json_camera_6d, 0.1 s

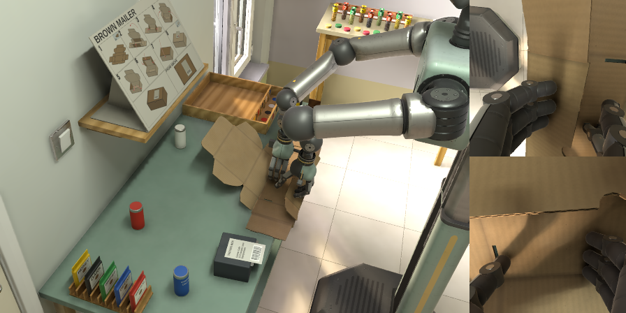R 176 53 1852, -6 78 63, -34 57 -74, 86, tips 0 -54 144, 23 52 146, 0 49 146, -23 49 146. L 226 125 1736, -11 76 64, -93 -31 20, 56, tips 0 75 146, 23 0 140, 0 2 139, -23 -4 142. Base. Camera 2023, 4 -77 -63
{"right": {"position": [0.176, 0.053, 1.852], "rotation": [0.937, 0.260, -0.234, -0.345, 0.574, -0.743], "gripper": 0.086, "thumb": [0.000, -0.054, 0.144], "index": [0.023, 0.052, 0.146], "middle": [0.000, 0.049, 0.146], "ring": [-0.023, 0.049, 0.146]}, "left": {"position": [0.226, 0.125, 1.736], "rotation": [-0.345, 0.578, -0.739, -0.932, -0.307, 0.195], "gripper": 0.056, "thumb": [0.000, 0.075, 0.146], "index": [0.023, 0.000, 0.140], "middle": [0.000, 0.002, 0.139], "ring": [-0.023, -0.004, 0.142]}, "base": [0.000, 0.000, 0.000]}

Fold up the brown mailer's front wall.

{"right": {"position": [0.182, 0.066, 1.862], "rotation": [0.940, 0.249, -0.233, -0.338, 0.580, -0.741], "gripper": 0.082, "thumb": [0.000, -0.049, 0.145], "index": [0.023, 0.049, 0.147], "middle": [0.000, 0.051, 0.147], "ring": [-0.023, 0.051, 0.146]}, "left": {"position": [0.226, 0.121, 1.730], "rotation": [-0.349, 0.573, -0.742, -0.929, -0.318, 0.192], "gripper": 0.058, "thumb": [0.000, 0.074, 0.146], "index": [0.023, 0.001, 0.140], "middle": [0.000, -0.001, 0.142], "ring": [-0.023, 0.000, 0.141]}, "base": [0.000, 0.000, 0.000]}
